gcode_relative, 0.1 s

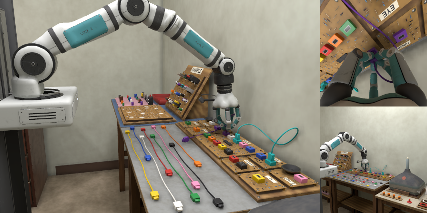R 756 39 57, 12 0 -99, 99 -2 12, 9, tips 0 -11 144, 14 -1 141, 7 11 141, -7 11 141, -15 -2 141. Base. Camera 237 -888 373, 24 95 -22, 97 -24 0

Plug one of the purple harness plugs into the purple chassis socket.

G91 G1 X0.0 Y0.0 Z0.0 A0.0 B0.0 C0.0 S0.0
M100 (thumb) 0.0 -8.5 6.7
M100 (index) 11.9 -2.2 10.1
M100 (middle) 3.7 7.4 8.6
M100 (ring) -3.9 8.2 8.6
M100 (little) -10.4 -0.3 9.6
